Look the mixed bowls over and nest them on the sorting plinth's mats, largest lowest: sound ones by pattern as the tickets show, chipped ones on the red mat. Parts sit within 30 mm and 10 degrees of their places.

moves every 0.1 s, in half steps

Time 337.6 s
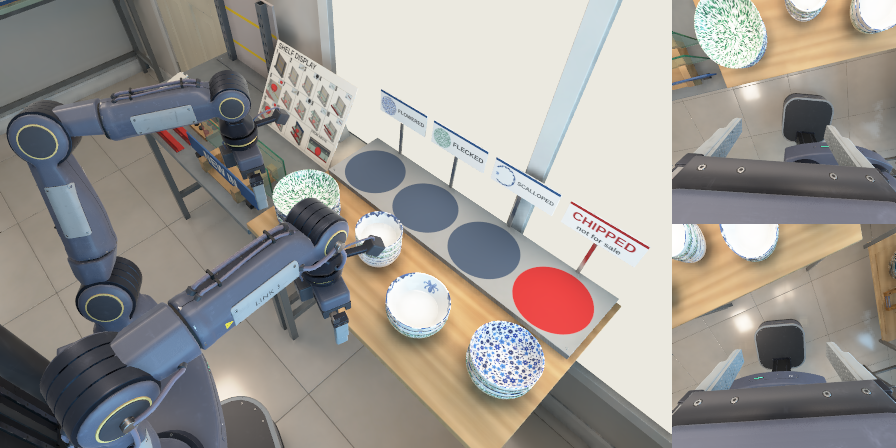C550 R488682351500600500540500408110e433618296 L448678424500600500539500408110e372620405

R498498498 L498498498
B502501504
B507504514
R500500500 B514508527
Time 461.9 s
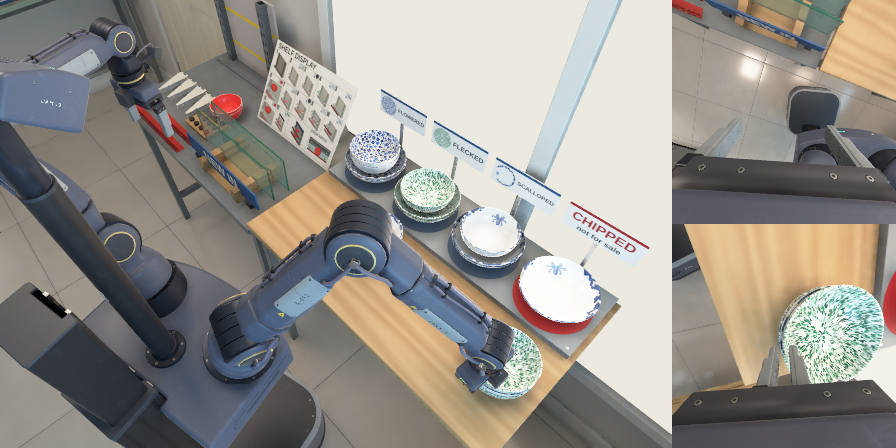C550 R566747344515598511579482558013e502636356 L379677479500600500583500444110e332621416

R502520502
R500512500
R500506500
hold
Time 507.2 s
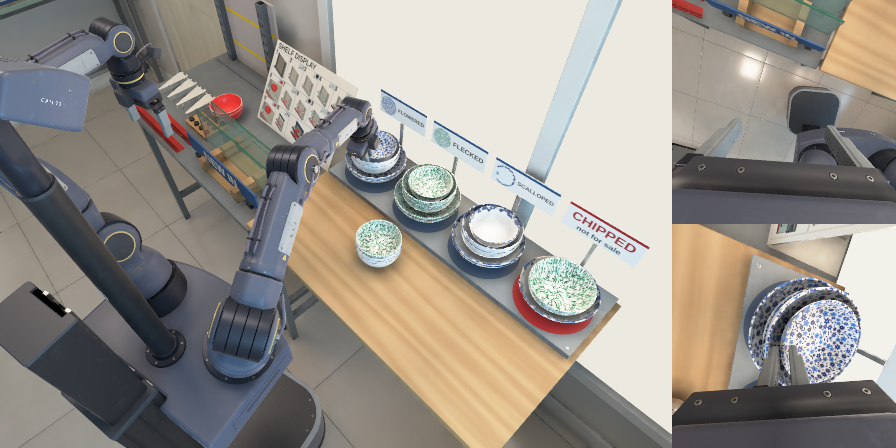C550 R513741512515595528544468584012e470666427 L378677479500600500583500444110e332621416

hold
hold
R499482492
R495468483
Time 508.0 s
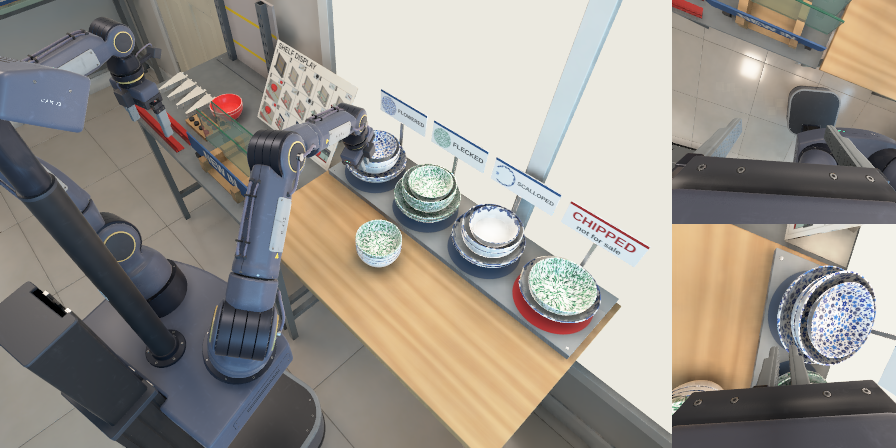C550 R509736495516595528549468581012e465650418 L378677479500600500583500444110e332621416

R477508396498514500500e469436453
R477510398496514501500e474446456
R477512396496516503500e476450456
R479510396498516502500e478456455
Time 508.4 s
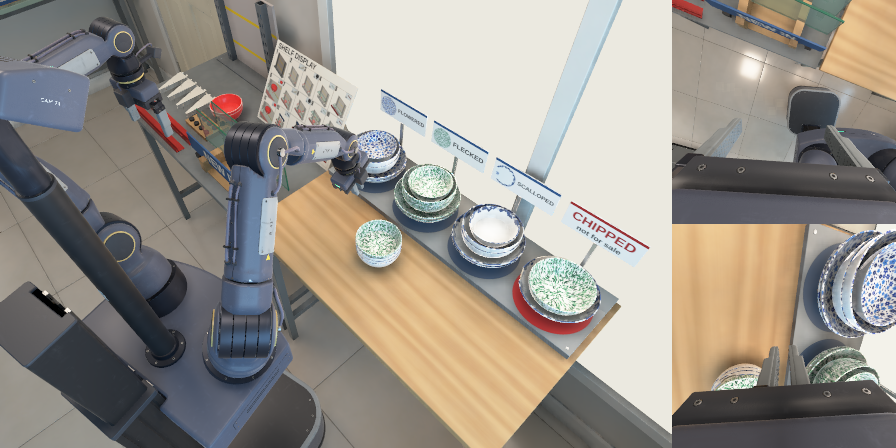C550 R504738474518595525558469575012e459636408 L378677479500600500583500444110e332621416

R479510398498516500500
R477512398498516500500
R477512398498514502500
R477512398498514502500
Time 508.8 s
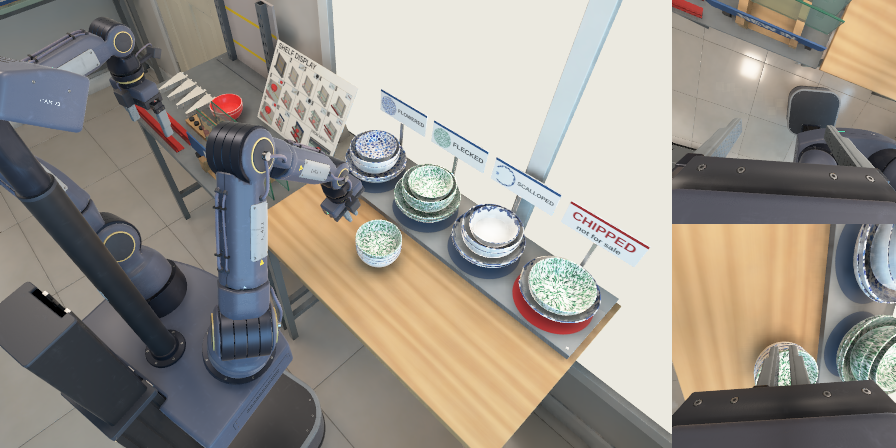C550 R499740452520595522566470569012e455628397 L378677479500600500583500444110e332621416

R480510402498514500500
R479510404498512500500
R482508422498508500500
R488506445498506500500
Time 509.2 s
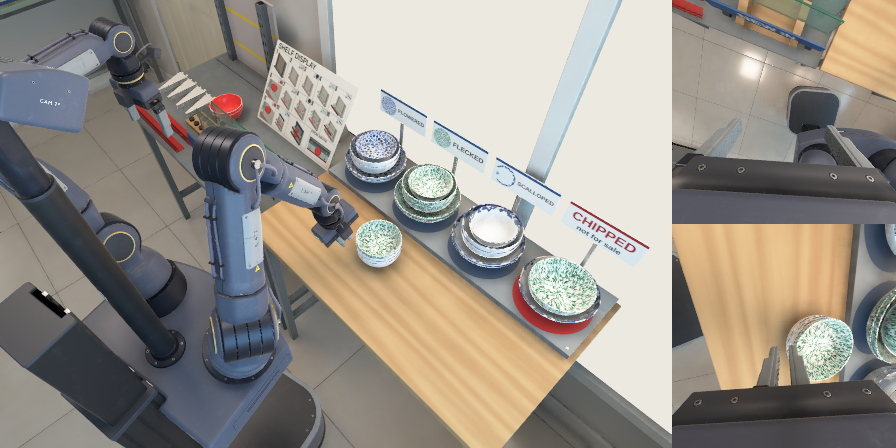C550 R495742435522596520571470564012e452623388 L378677479500600500583500444110e332621416

R495502470
hold
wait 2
R500500498
R502500498
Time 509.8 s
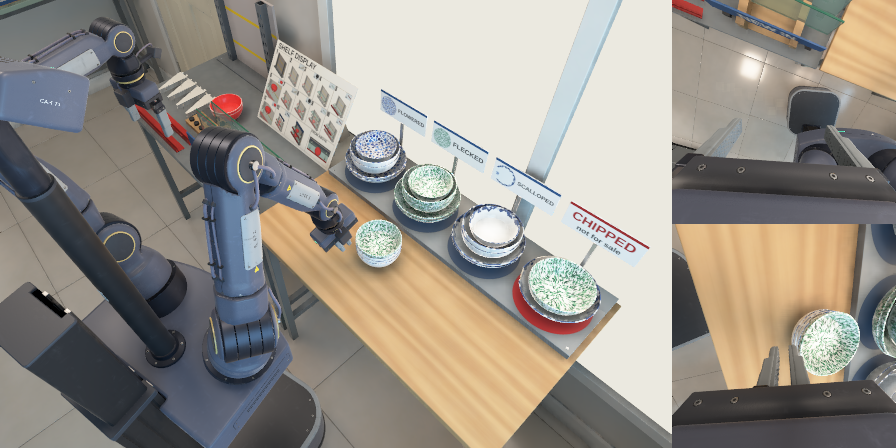C550 R494743432522596519572471563012e452622387 L378677479500600500583500444110e332621416

R518498497
R534500498
R543510500e531510515
R545522504
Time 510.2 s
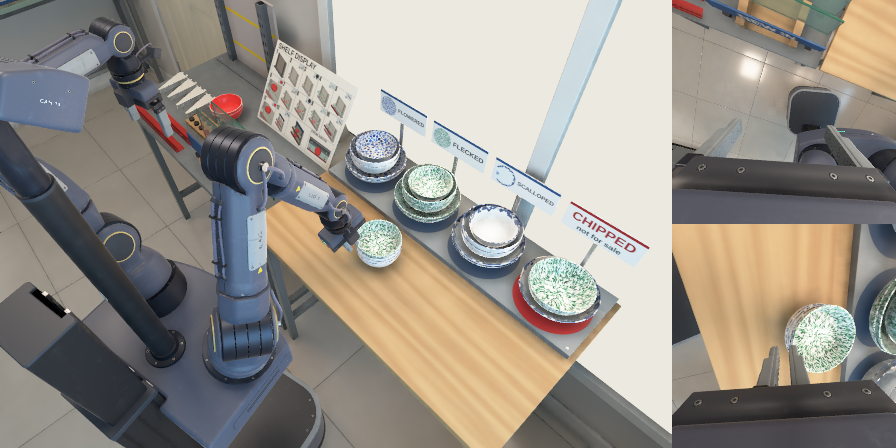C550 R501744432522596519572471563012e457623388 L378677479500600500583500444110e332621416

R535530504
R519532505
R509528504
R505518503
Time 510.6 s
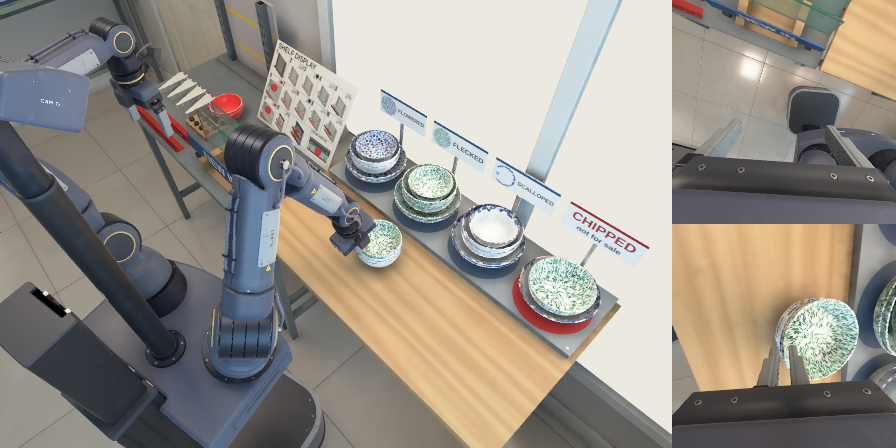C550 R506751434522596519572471563012e464628394 L378677479500600500583500444110e332621416

R502510500
R500506498
hold
hold
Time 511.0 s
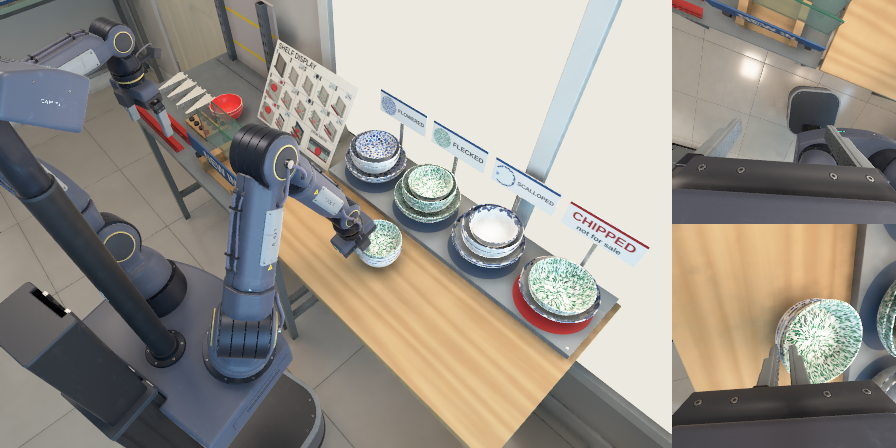C550 R506752434522596519572471563012e465629395 L378677479500600500583500444110e332621416

R500498500500500500488
hold
hold
hold
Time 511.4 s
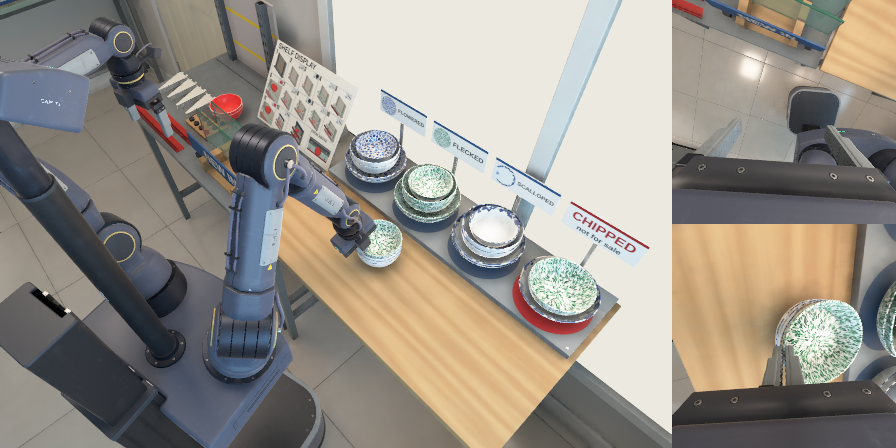C550 R506752434522596519572471563004e465629395 L378677479500600500583500444110e332621416

hold
hold
R502498498
R502490498502500498500
R502478498503500495500
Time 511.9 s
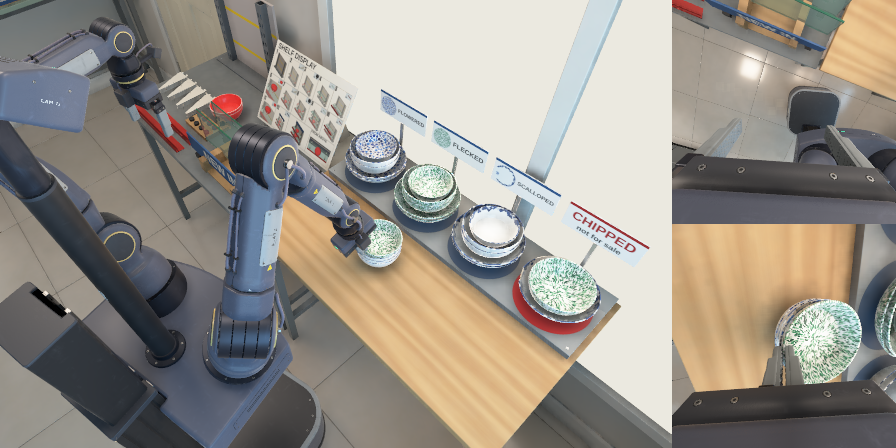C550 R506751434522595520572470563004e464628395 L379677479500600500583500444110e332621416

R500460498505500495500
R500450498
R500450498
R500458498
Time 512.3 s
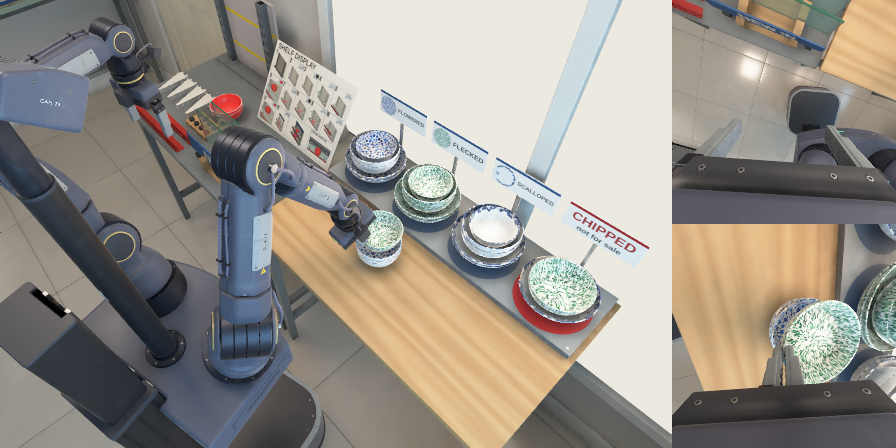C550 R506741434524595521571468563004e460624388 L378677479500600500583500444110e332621416

R500476498
R500490500
hold
R500498498
R500496498
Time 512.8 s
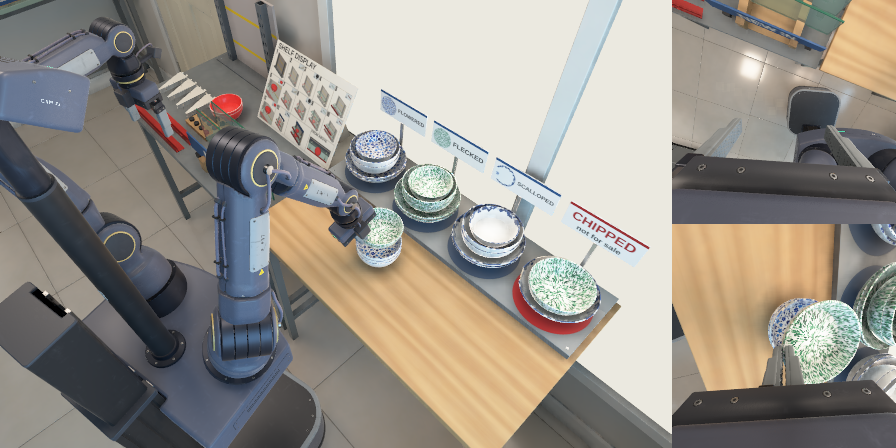C550 R506740434524595521571468563004e458623386 L379677479500600500583500444110e332621416

R504480501
R512462510
R527452528e494498499
R545454547e503508518
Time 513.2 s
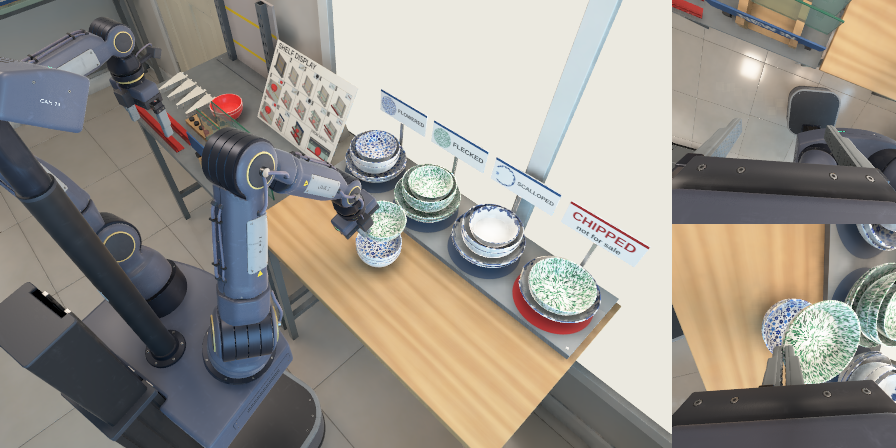C550 R509733437524595521571468563004e457622385 L378677479500600500583500444110e332621416

R560462562
R567470569
R569476569
R572482572
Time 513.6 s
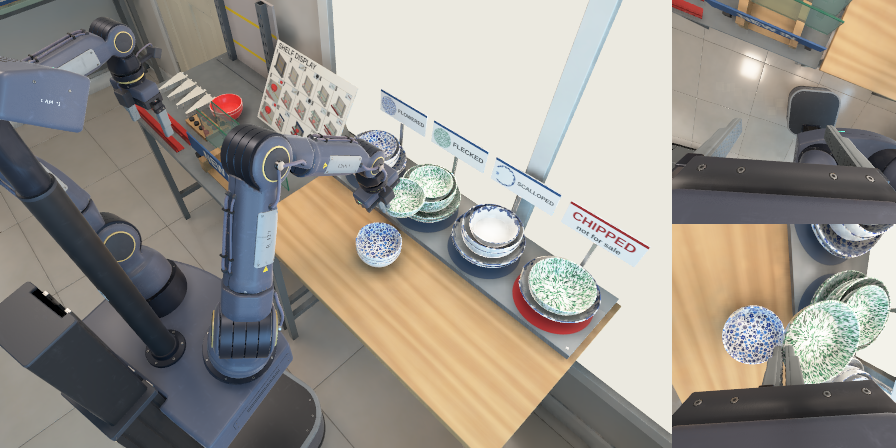C550 R523727451523595521571469563004e463627393 L379677479500600500583500444110e332621416

R572490572
R572496572e542558562
R567506567
R560518562502500498500
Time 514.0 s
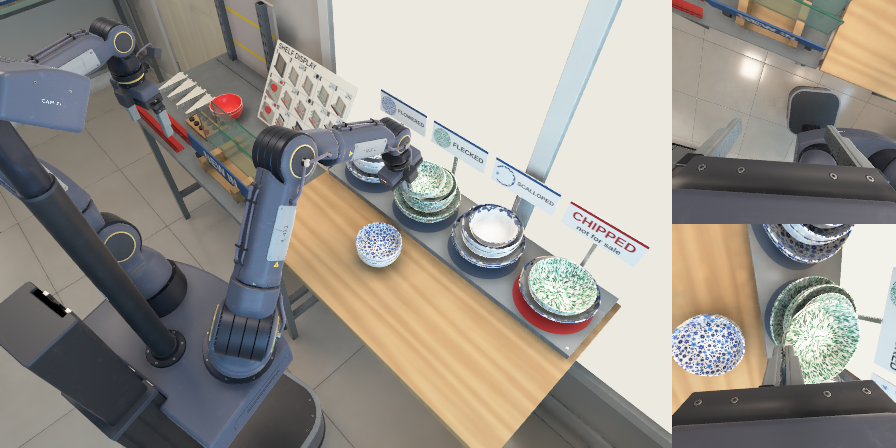C550 R538727467523595520571469563004e472639406 L379677479500600500583500444110e332621416

R545534545
R527544526
R512538510
R502526502
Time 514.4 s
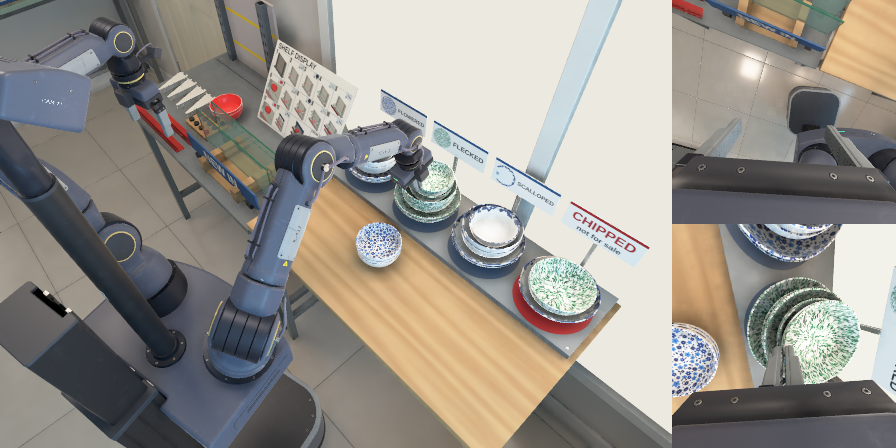C550 R545735474524595520571469563004e479649412 L379677479500600500583500444110e332621416

R498514498
R500506498500500500510
R500502498500500500509
hold
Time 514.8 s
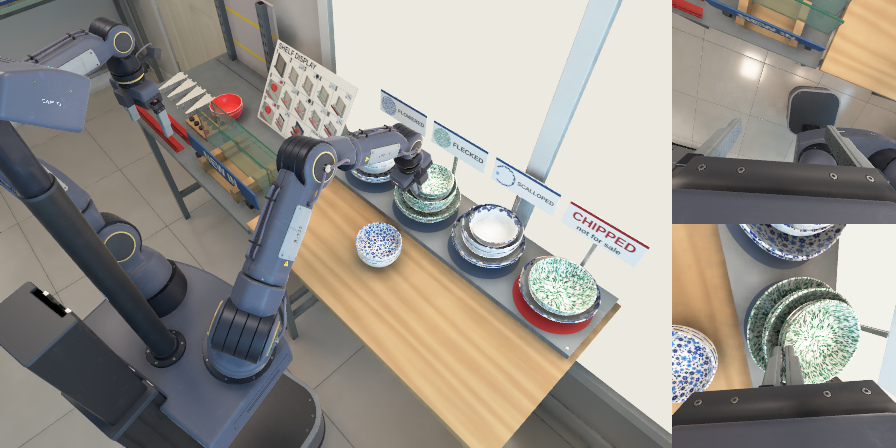C550 R545738474524595521571469563009e479650413 L378677479500600500583500444110e332621416

hold
hold
hold
R495482495
R488470488
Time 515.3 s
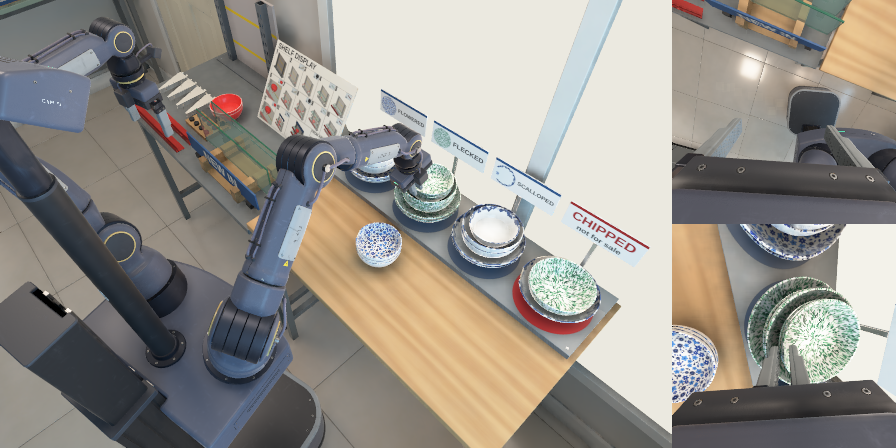C550 R545737474524595521571469563013e479649412 L379677479500600500583500444110e332621416

R461476466
R437492444e454446470
R420506431e447442465
R416516430498500502500e453450464
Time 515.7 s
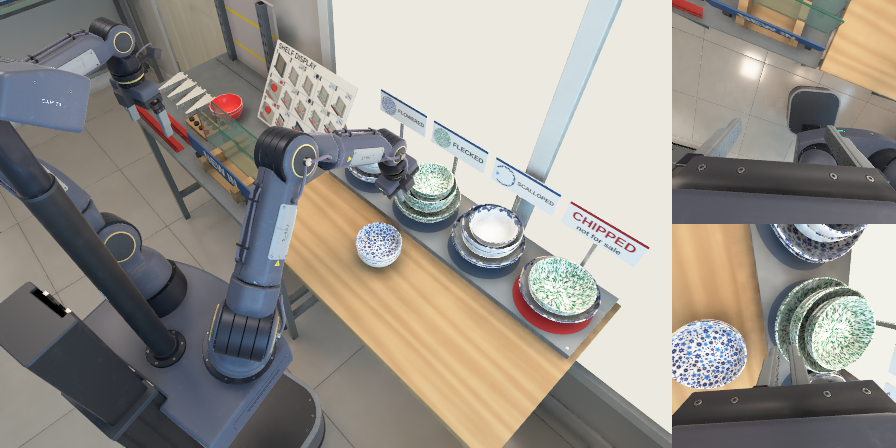C550 R535734466524595521571468563013e470638405 L378677479500600500583500444110e332621416

R416522430
R416524430
R416524428
R416524428498500502500
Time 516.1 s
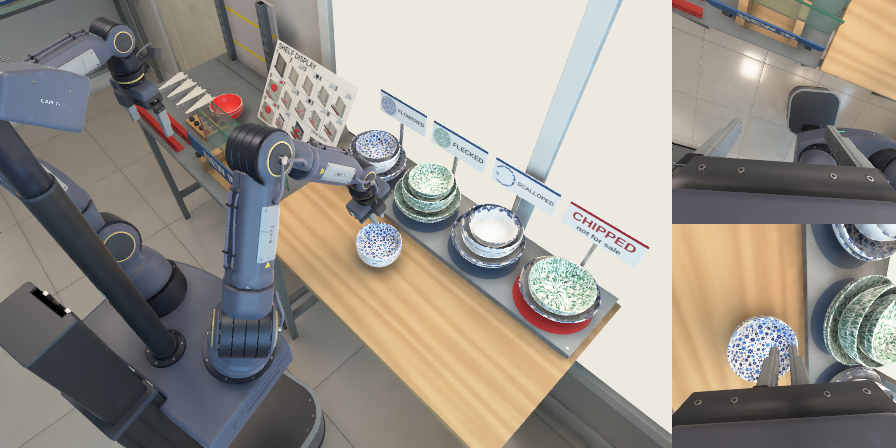C550 R514740449523595521571469563013e461629397 L378677479500600500583500444110e332621416

R416526430
R418526432
R435518443498502500500
R454512458
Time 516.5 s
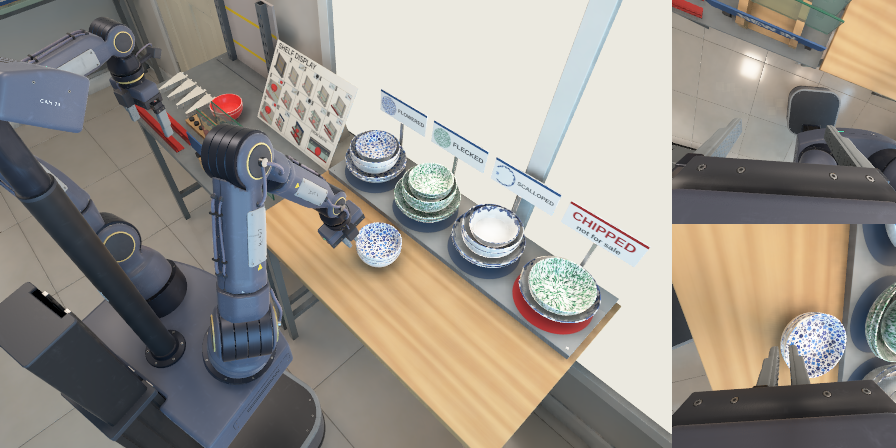C550 R498745435523595520572470563013e454624391 L378677479500600500583500444110e332621416

R475508476
R492502491
hold
hold
hold
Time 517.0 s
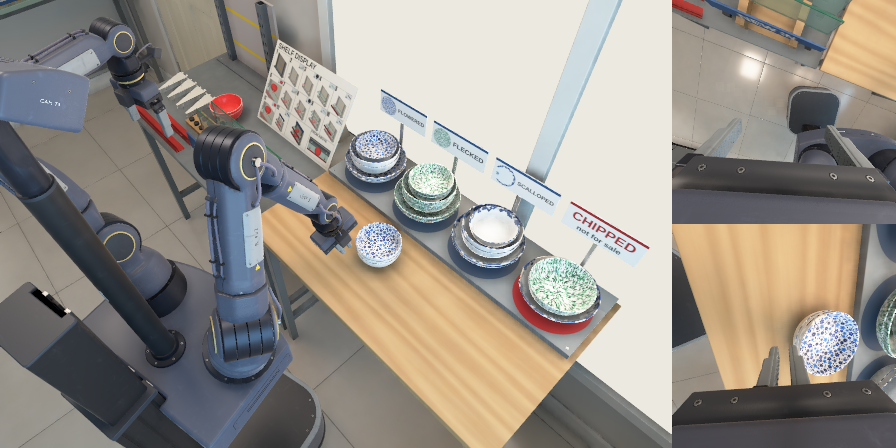C550 R494746432522596519572470563013e452624390 L378677479500600500583500444110e332621416

hold
R516500497
R534502498e525504506
R547510500500498502500e541510511
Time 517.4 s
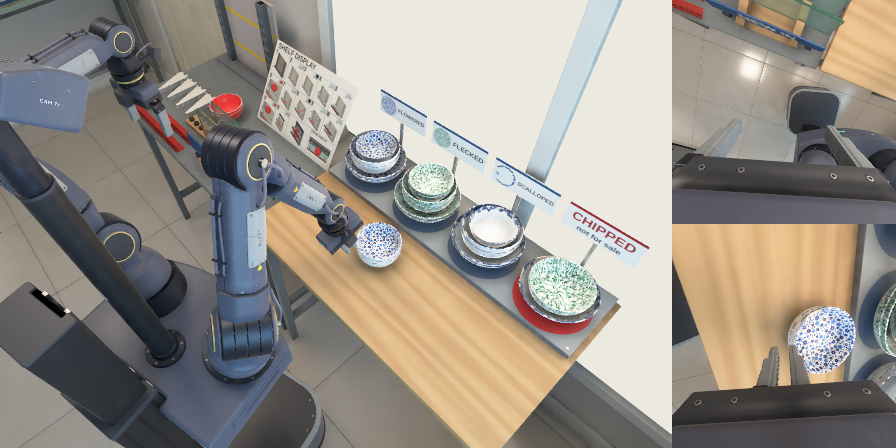C550 R499746432522596519572471563013e455624391 L378677479500600500583500444110e332621416

R545522500e548516516
R533530504
R519530505
R509526503
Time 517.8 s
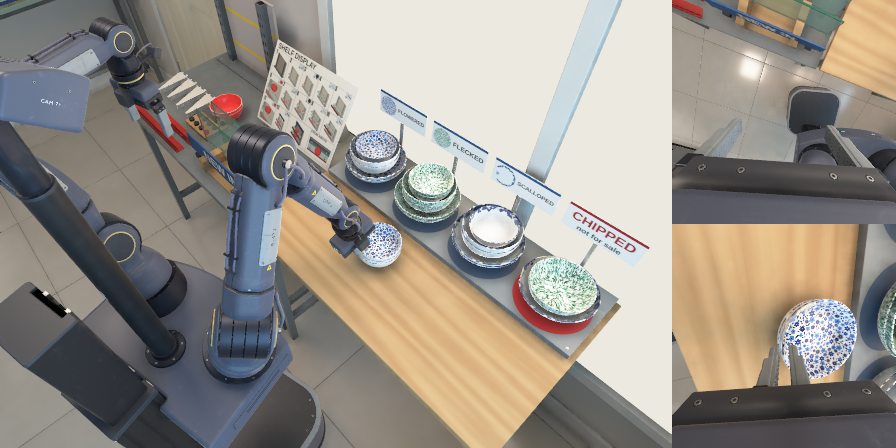C550 R506753433521596519572471563013e464628395 L378677479500600500583500444110e332621416

R504520501
R502512502
R502506500
hold
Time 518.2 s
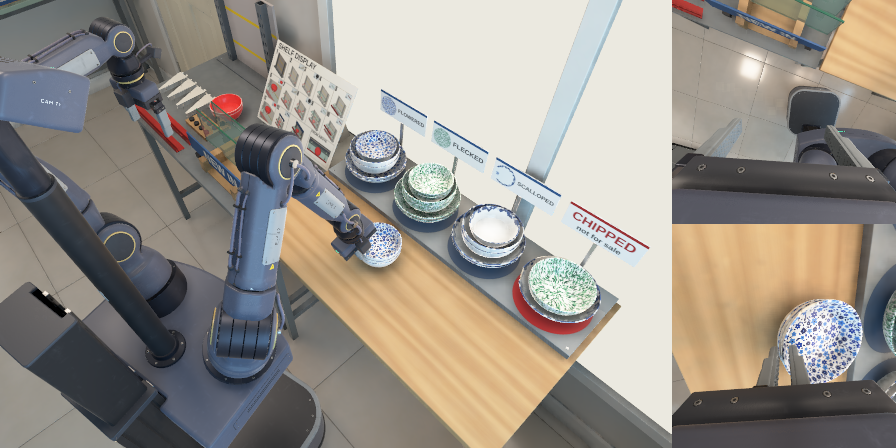C550 R506755434521596519572471563013e466630397 L378677479500600500583500444110e332621416

hold
R500498498500500500487
hold
hold
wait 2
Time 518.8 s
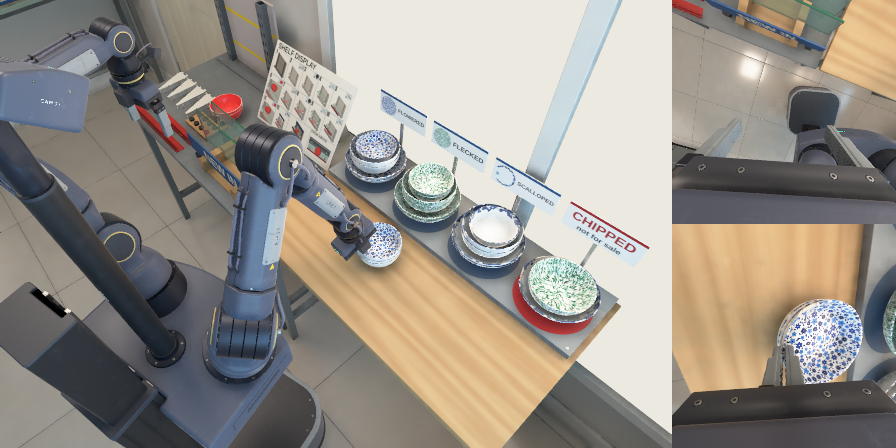C550 R506755434521596519572471563004e466630397 L378677479500600500583500444110e332621416

hold
R500498498
R500490498502500498500
R500478498503500495500
R500460500
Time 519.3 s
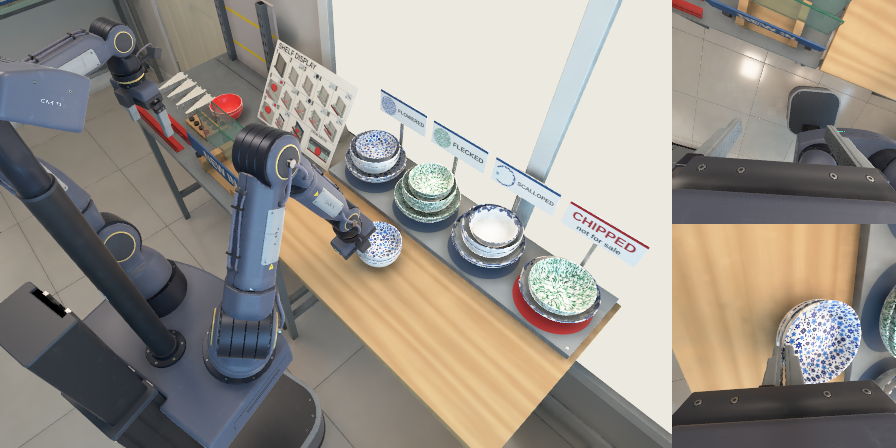C550 R506753434523595520571470563004e465629396 L379677479500600500583500444110e332621416

R500448498504500497500
R500448498
R500460498
R502478500
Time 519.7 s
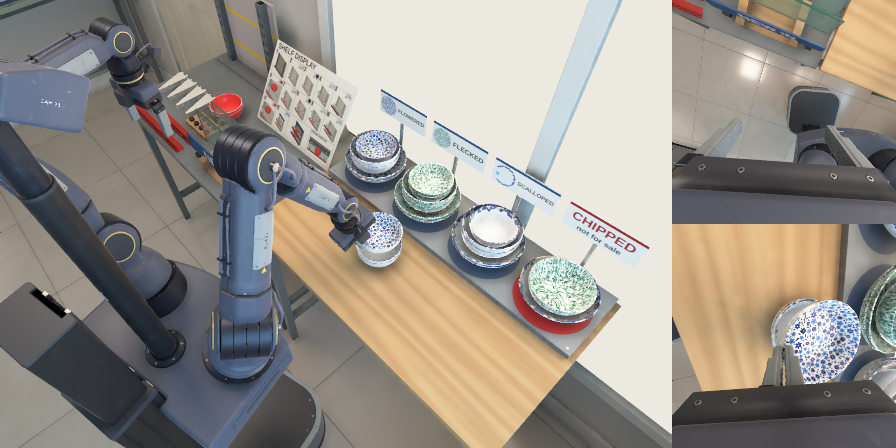C550 R506744434523595521571468563004e460624389 L378677479500600500583500444110e332621416

hold
R500498498
hold
R500494498
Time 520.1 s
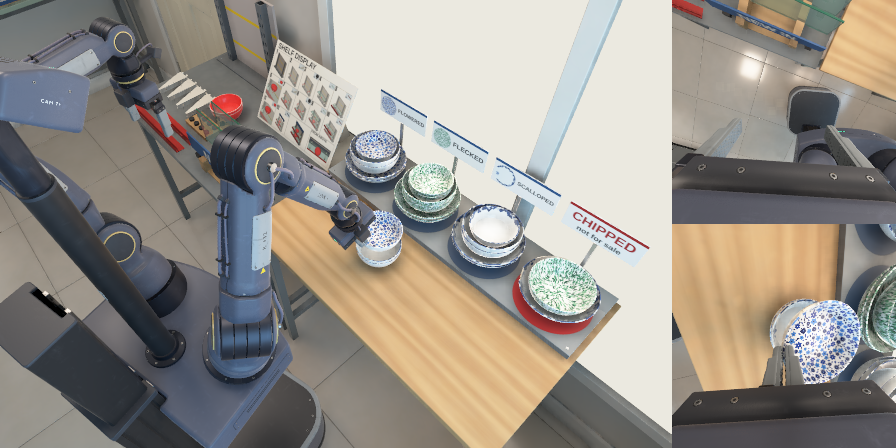C550 R506743434523595521571468563004e459624389 L378677479500600500583500444110e332621416

R503476495
R511456494
R536440485500504498500
R563438476500506498500
